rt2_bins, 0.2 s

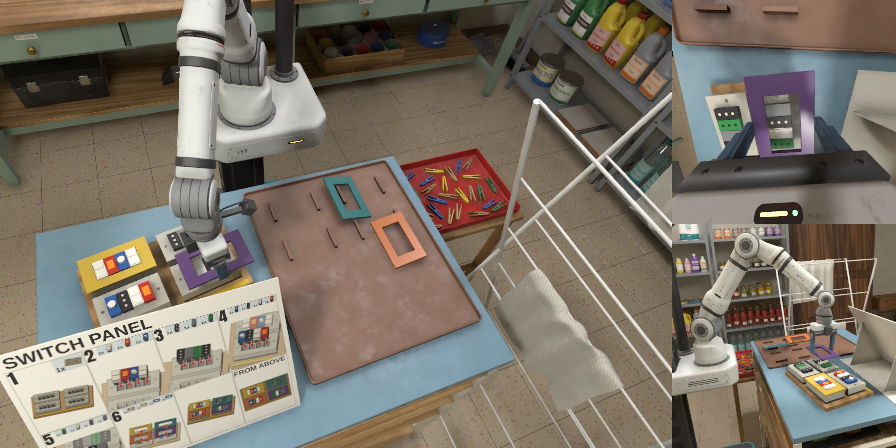R 536 -184 957, -8 4 -100, 98 17 -7, 85. Base. Camera 1052 -190 1779, -51 28 -81, 35 93 10

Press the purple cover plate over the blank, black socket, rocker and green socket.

0 123 114 121 128 127 130 79 128 128 128
